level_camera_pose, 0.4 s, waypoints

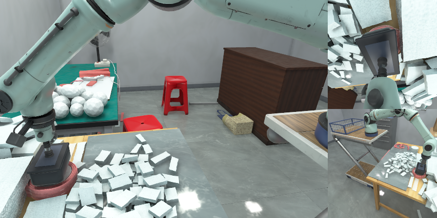R -295 349 469, 0 100 0, -98 0 -20, 0. Camera 447, 1 41 91, 100 -2 0
R426587367500600500402500480000

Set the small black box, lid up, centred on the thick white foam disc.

R426588367
